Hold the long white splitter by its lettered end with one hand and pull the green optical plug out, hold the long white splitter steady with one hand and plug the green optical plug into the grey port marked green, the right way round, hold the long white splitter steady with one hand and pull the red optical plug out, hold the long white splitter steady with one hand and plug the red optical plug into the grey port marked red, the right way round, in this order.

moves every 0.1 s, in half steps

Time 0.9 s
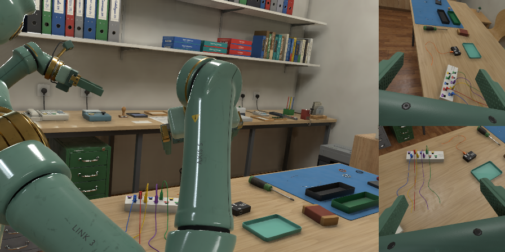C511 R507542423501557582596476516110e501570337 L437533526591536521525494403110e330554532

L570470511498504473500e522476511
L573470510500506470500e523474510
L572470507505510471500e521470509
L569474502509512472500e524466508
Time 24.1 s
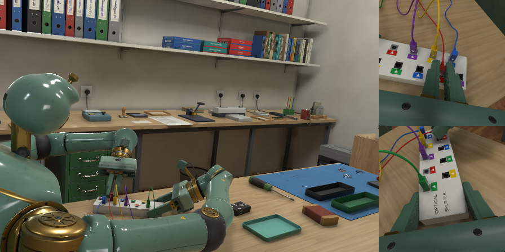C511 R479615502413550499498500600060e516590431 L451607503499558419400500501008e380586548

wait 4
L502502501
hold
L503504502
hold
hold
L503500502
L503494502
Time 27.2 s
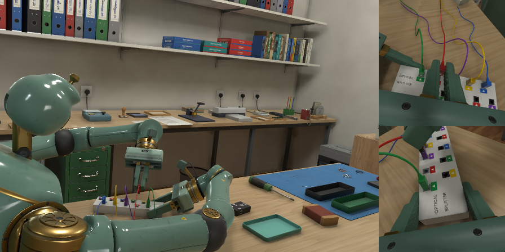C511 R479615502413550499498500600060e516590431 L472598497499558419400500501008e401579540

L500546487
L499532494
R500502500 L498516499
hold
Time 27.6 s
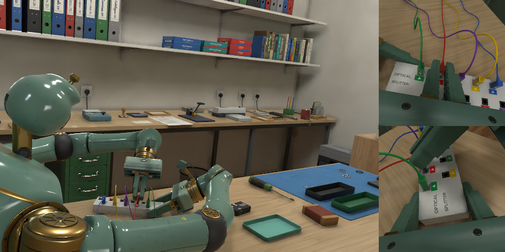C511 R479615502414550498498500600060e516590431 L472604496499558419400500500008e400583541

hold
L498500499
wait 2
L498504499
L497508498
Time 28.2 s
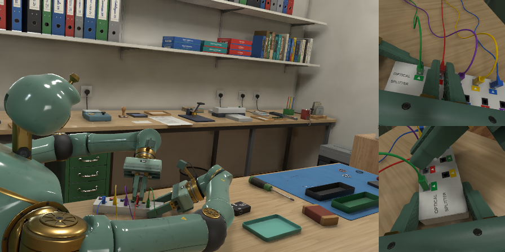C511 R479615502414550498498500600060e516590431 L471605496499558419400500500008e400583541

L497510498
L498510499
L498512499
L498514499
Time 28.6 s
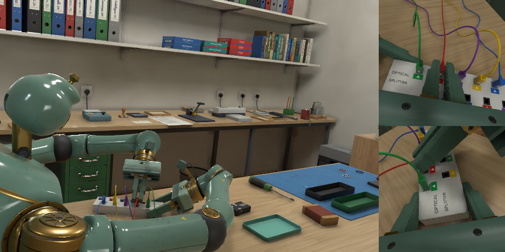C511 R479615502414550498498500600060e516590431 L471606496500558418400500500008e400584541

L498518499
L498520499
L498520499
hold
L498510499
L498506499
L498504499
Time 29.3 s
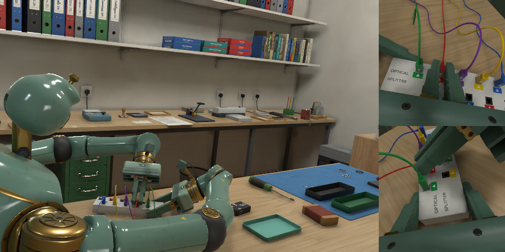C511 R479615502414550498498500600060e516590431 L471608496500558418400500500008e400585541

hold
hold
L500500500500500500500
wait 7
L500500500500500500512
hold
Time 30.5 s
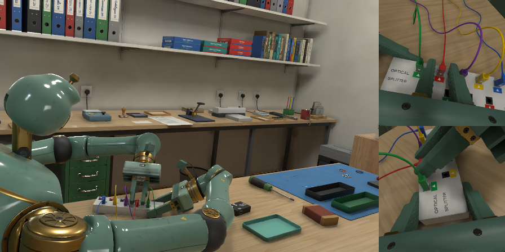C511 R479615502414550498498500600060e516590431 L471608496500557418400500500020e400585541

L498498499
hold
L500496503
L499492517
L499486532
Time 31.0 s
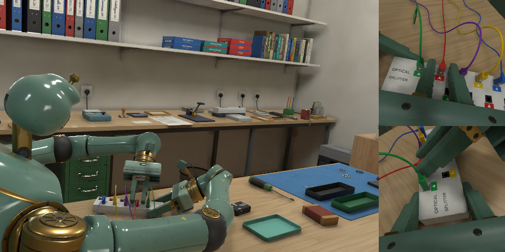C511 R479615502414550498498500600060e516590431 L471607497500557418400500500020e400585541

L499478544
R500500500 L498476549
L498478539
L499484527
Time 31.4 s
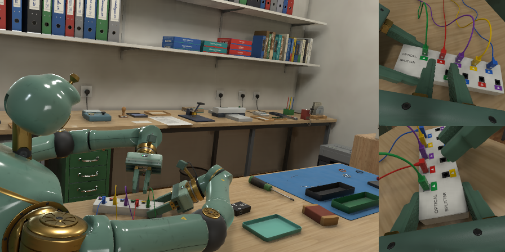C511 R479615502414550498498500600060e516590431 L471602507500557418400500500020e400580541

L500492513500502500500
hold
hold
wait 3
L497498498
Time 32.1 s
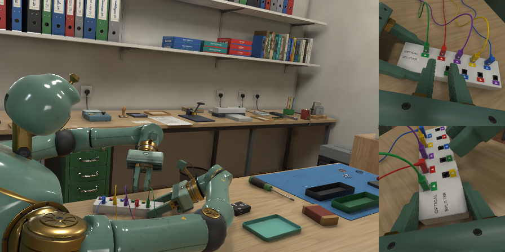C511 R479615502414550498498500600060e516590431 L472602508499557418400500501020e401579540

L497496498
hold
L500498497
hold
R498500499501500498506
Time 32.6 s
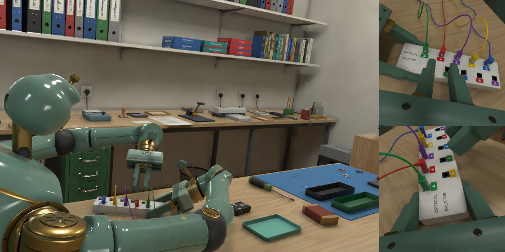C511 R479615502414550498498500600060e516590431 L471601508499557418400500501020e401579540

L494498501500494500500
L490494503500488500500
R503502502499500494500 L482490507500478500500
R511502506501498488500 L478488509500470500500
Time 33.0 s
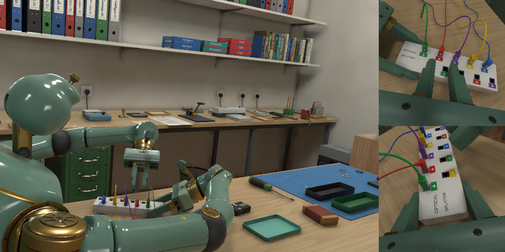C511 R479615502414551498498500600060e516590431 L470600509506557418400500492020e395581543

R520502510503498480500 L474484511500466500500
R529502515503496470500 L473484512500464500500
R535502519504496465500 L472484514498462499500
R540504523504496462500 L471484515498462499500
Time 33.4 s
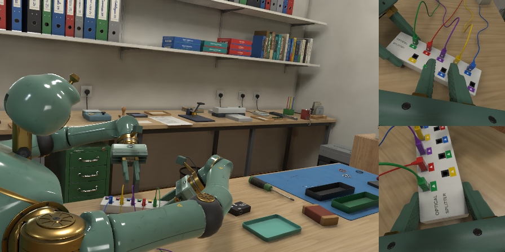C511 R485615505424565496496500600060e513583435 L464597511528557423406500466020e379584548

R540504523504494462500 L472484514498462499500
R539504522504494462500 L473484512500462500500
R539504522506496462500 L470484513500464500500
R540502520505496464500 L471484515498464499500
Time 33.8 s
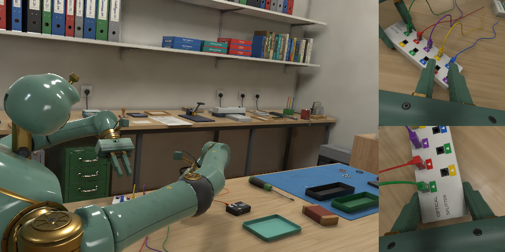C511 R492616509442581495492501600060e507574441 L459595514546558432417500444020e363585549

R535502519505494466500 L471486515497462500500
R529502517505496471500 L471484515500462500500
R523500513504498478500 L471484515500464500500
R517500511504498485500 L469484517500464500500
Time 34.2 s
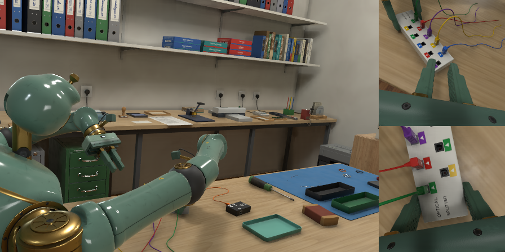C511 R500616513462592495489501599060e503570445 L452591518564557449438500421020e349584548

R508500506503498490500 L468484516500462500500
R503500502 L468484516500462500500
L468484516500464500500
L467484517500464500500
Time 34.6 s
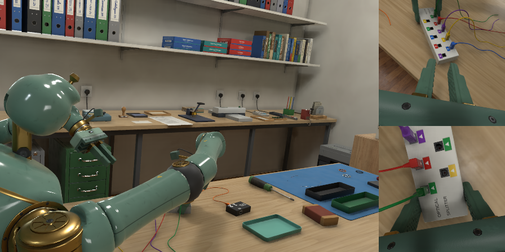C511 R501616513466594496488500599060e502570445 L446588522576557469462500407020e336582544

L467484517500462500500
L467484517500464500500
L471486515500468500500
L475488513500472500500
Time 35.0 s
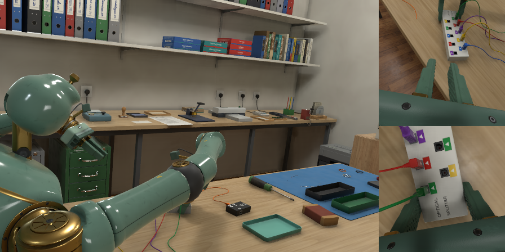C511 R501616513466594496488500599060e502570445 L439585526581557490488500401020e327580540

L480490510500476500500
L485494506500484500500
L490496503500490500500
hold
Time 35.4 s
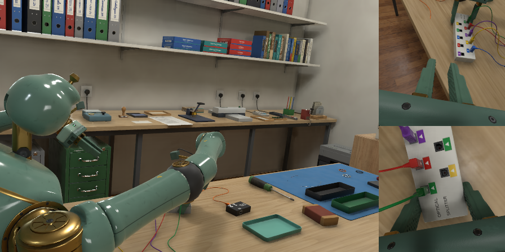C511 R501616513466594496488500599060e502570445 L436584528582557501501500400020e324579538

hold
R500498500500500500520 L500498500500500500540
L500498500500500500540
R498498499 L498500499500502500540
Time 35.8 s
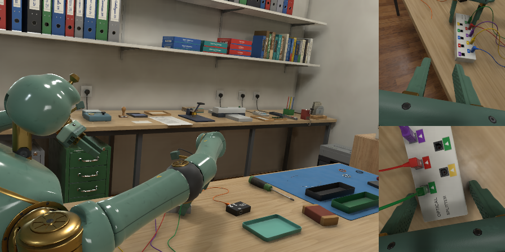C511 R501616513466594495488501599080e502570446 L436584528582557501502500400034e324579538

L498500499500502500530
hold
hold
hold
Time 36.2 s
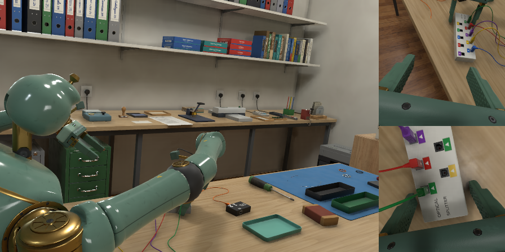C511 R501616513466594496488500599080e502570445 L436584528582557501501500400080e324579538

R503488500501500496500
R507470500503500490500
R513446500503504487500
R518426499504508485500
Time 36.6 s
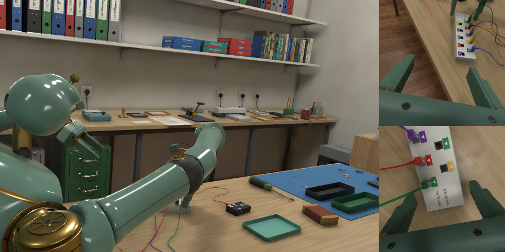C511 R504608514473596497490500600080e502566445 L436584528582557501501500400080e324579538

R518424496502516491500
R515434494499526504500
R514442491500530513500
R514448488501530516500
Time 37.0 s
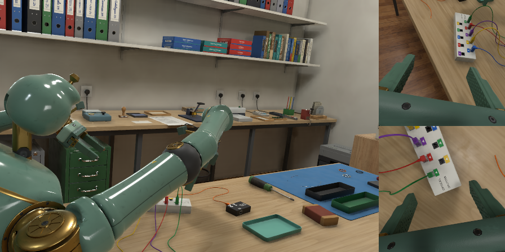C511 R507595512470595503509499600080e500559444 L436584528582557501501500400080e324579538

R511452478502532517500
R504458468502532517500
R503460457503530515500
R499462452505528516500 L500498497
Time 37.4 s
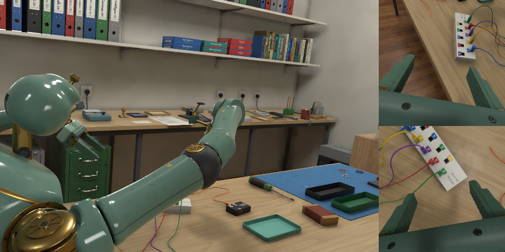C511 R508586505462591513531499595080e509556433 L436584528582557501501500400080e324579538

R496466452505526516500
R497474458505522514500
R499480469503516510500
R500486477501512508500
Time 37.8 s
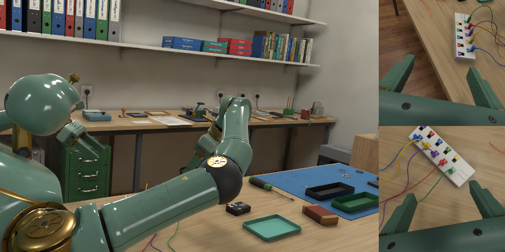C511 R508581498457587523546499589080e519558419 L436584528582557501501500400080e324579538

R498490486
hold
R498498499500500500500
hold
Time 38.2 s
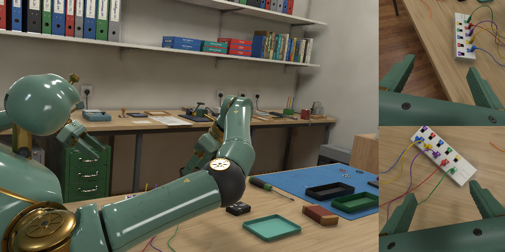C511 R508580497456587523547500588080e520558416 L436584528582557501501500400080e324579538

hold
hold
hold
hold
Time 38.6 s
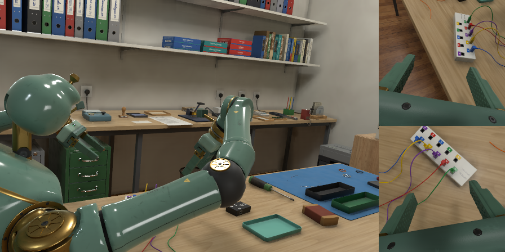C511 R508580497456587523547500588080e520558416 L436584528582557501501500400080e324579538

hold
hold
hold
hold
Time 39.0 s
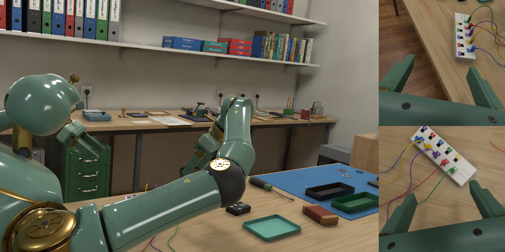C511 R508580497456587523547500588080e520558416 L436584528582557501501500400080e324579538

done
